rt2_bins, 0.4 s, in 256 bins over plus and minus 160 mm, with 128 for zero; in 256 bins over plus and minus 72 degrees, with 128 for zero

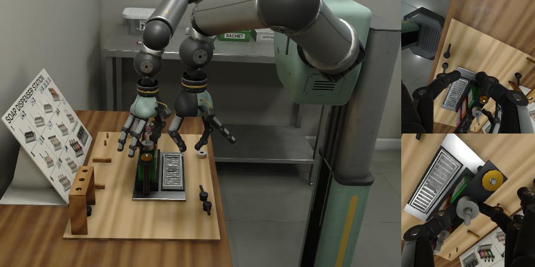R 510 72 166, 0 0 -100, 72 70 0, 33, tips 0 -26 145, 23 78 145, 0 24 147, -23 79 145. L 395 252 251, 0 0 -100, 94 33 0, 21, tips 0 20 145, 23 -102 129, 0 -19 147, -23 -103 129. Base. Camera 453 1257 764, -7 -90 -43, -100 5 6

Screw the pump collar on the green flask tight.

0 128 128 129 128 128 217 171 128 123 128 128 140 121 128 132 128 128 141 121 128 128 128 128 128 128 211 128 128 128 128 128 128 128 128 128 128 128 128 128 128 128
